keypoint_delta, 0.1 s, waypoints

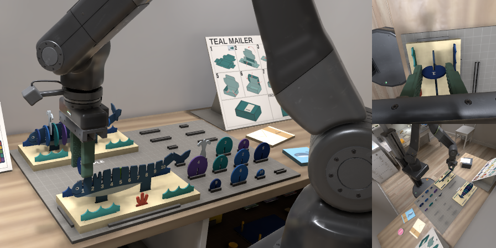R -161 375 740, 0 100 0, -57 0 82, 37. Base. Camera 487, 3 35 94, 100 -9 0

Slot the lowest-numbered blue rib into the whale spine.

R502500502496500504504500496 B500500500
